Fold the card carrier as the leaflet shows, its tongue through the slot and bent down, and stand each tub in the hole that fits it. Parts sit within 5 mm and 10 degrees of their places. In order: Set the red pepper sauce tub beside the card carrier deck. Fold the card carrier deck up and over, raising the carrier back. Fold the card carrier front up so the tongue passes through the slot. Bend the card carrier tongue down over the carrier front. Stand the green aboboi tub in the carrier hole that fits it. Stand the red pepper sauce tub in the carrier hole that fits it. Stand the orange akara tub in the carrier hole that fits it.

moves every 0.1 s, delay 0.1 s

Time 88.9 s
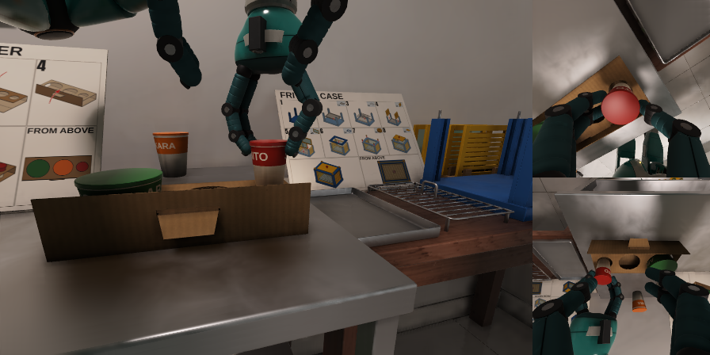C513 R497484302485586548405500470066t500458646i512541647m488541647e577452269 L501506329500600500591500459040t500530645i512473647m488472646e428458337 E534513

L500520501
L500515501500500499500
L500511500
L500508500
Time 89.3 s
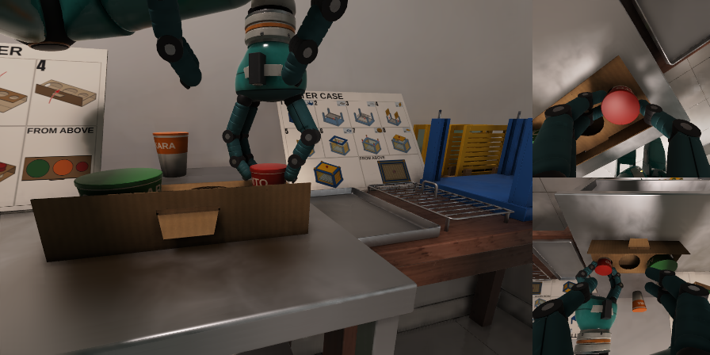C513 R497484302485586548405500470066t500458646i512541647m488541647e577452269 L501512329500600500591500459040t500530645i512473647m488472646e427461336 E534513

L500506500
hold
L500503500
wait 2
L500500500t500496499i500503499m500504499
L500498500t500501500i500500501m500500501
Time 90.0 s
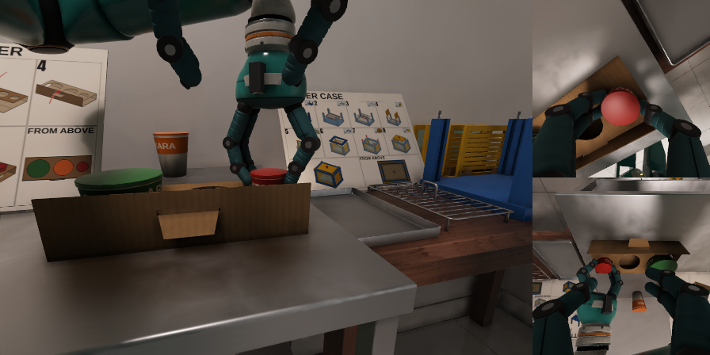C513 R497484302485586548405500470066t500458646i512541647m488541647e577452269 L501514329500600500591500459040t500530645i512473646m488472646e427462337 E534513

Lt500501500i500498500m500499500
Lt500502500i500497500m500497500
Lt500503500i500496500m500496500
Lt500508500i500491500m500492500
hold
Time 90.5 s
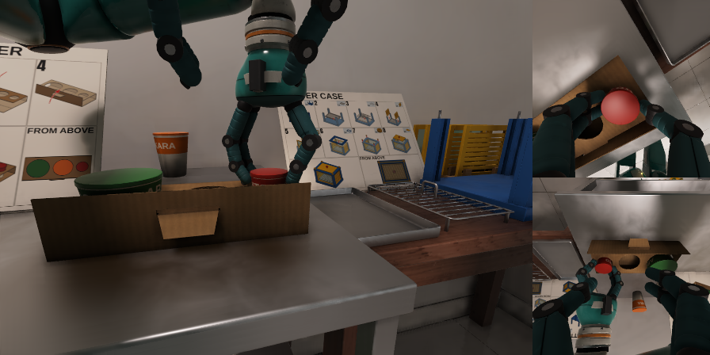C513 R497484302485586548405500470066t500458646i512541647m488541647e577452269 L501513329500600500591500459046t500532645i512470647m488469647e427462337 E534513

Lm500495500
hold
hold
L500494500t500504501i500496500m500496500
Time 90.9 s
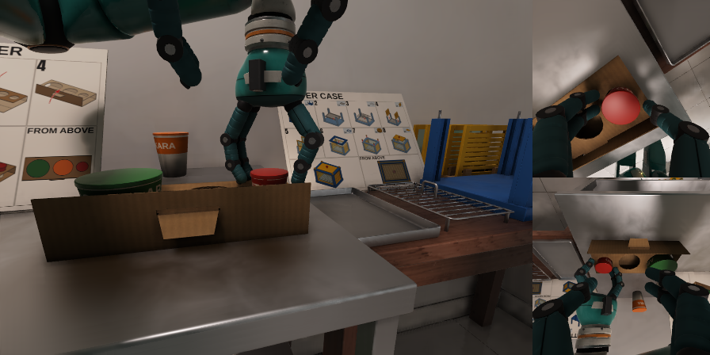C513 R497484302485586548405500470066t500458646i512541647m488541647e577452269 L501513329500600500591500459060t500539645i512462647m488462647e427462336 E534513

L500487500t500512501i500488500m500487500
L500476500t500519500i500481500m500481500
L499467501
L494463505
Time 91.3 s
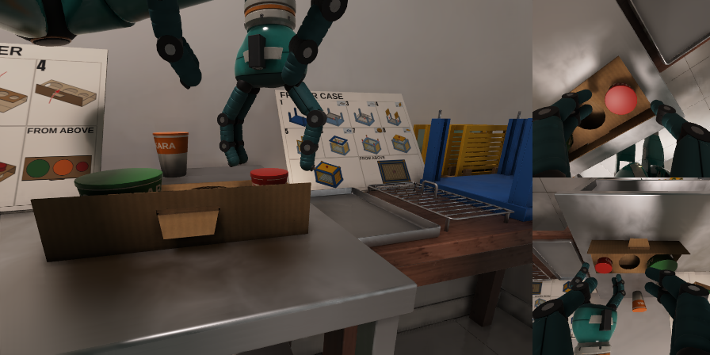C513 R497484302485586548405500470066t500458646i512541647m488541647e577452269 L501503329500600500591500459093t500556646i512446647m488445647e428458336 E534513

L488465510500502501500
L478473520500504501500
L469483528500505500500e469486486
L464489532500505500500
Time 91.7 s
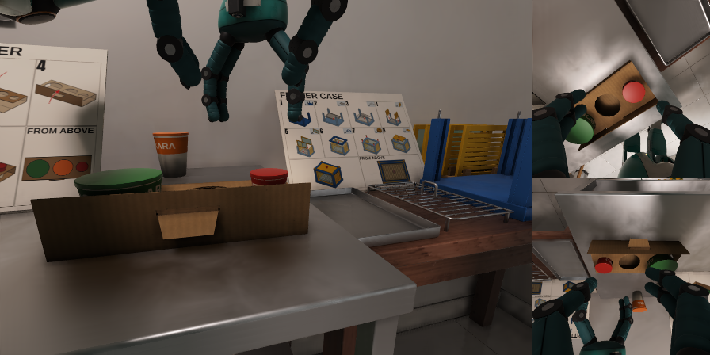C513 R497484302485586548405500470066t500458646i512541647m488541647e577452269 L492491338500600500589500454099t500559645i512443647m488443647e420452333 E534513

L463490533500505500500
L464491533500505500500
L464491533500505500500
L465491533500506500500
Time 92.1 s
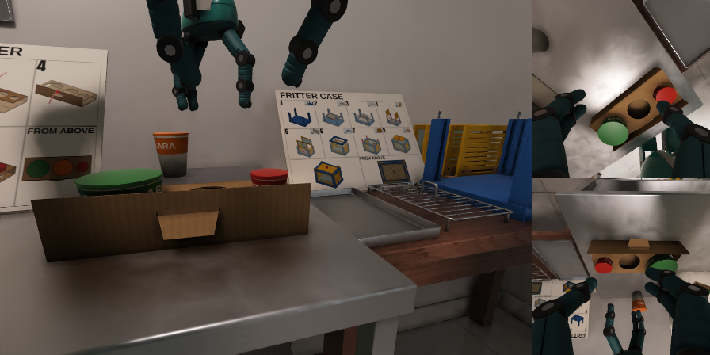C513 R500493300485586548405500470066t500458646i512541647m488541647e581461267 L479496351501600500585499448099t500559645i512443647m488443647e412456324 E534513

L466491533500506501500
L466492535501505501500
L468494537501505500500
L470495539500506500500
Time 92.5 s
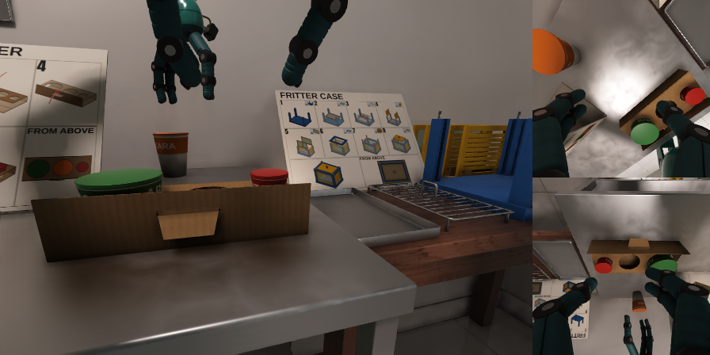C513 R500493300485586548405500470066t500458646i512541647m488541647e581461267 L464492366501600500581499441099t500559645i512443647m488443647e408455321 E534513

L472497540500506500500
L474498542501506501500
L477500543501506501500e518503512
L479504543501505500500e521504513
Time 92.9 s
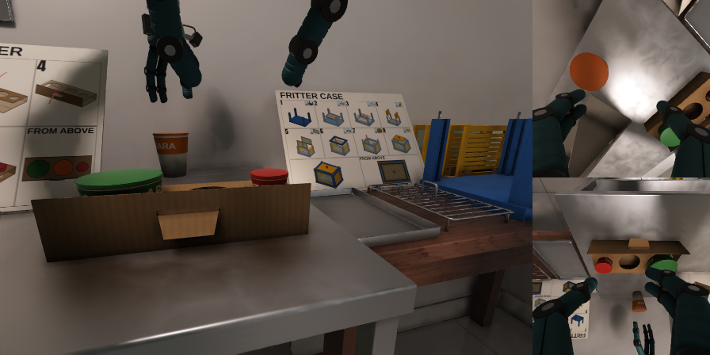C513 R500493300485586548405500470066t500458646i512541647m488541647e581461267 L452491385500600499575499434099t500559645i512443647m488443647e414457325 E534513

L480509540501505500500
L487523526
L495532512
L499528504
